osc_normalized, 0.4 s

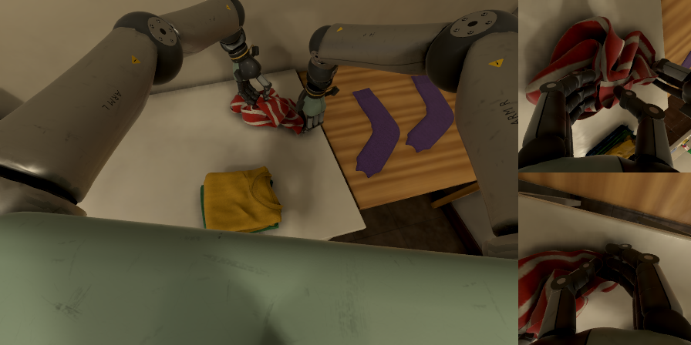R 633 -105 837, -2 2 -100, -80 -60 0, 5, tips 0 -12 144, 23 10 146, 0 10 145, -23 11 146. L 690 60 891, -15 -40 -91, -30 -86 42, 26, tips 0 22 145, 23 -21 146, 0 -21 146, -23 -21 146. Base. Head 6 64. Camera 117 6 1488, 43 4 -90, 10 -100 0

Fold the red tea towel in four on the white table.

[0.000, 0.000, 0.000, 0.000, 0.000, 0.000, 1.00, 0.000, 0.078, -0.027, 0.000, -0.040, -0.014, 0.000, -0.034, -0.014, 0.000, -0.041, -0.009, -0.010, -0.034, 0.008, -0.002, 0.017, -0.001, 0.76, 0.000, -0.040, -0.001, 0.000, 0.025, 0.000, 0.000, 0.021, 0.000, 0.000, 0.025, 0.001, 0.000, 0.000, 0.000, 0.000, 0.000]
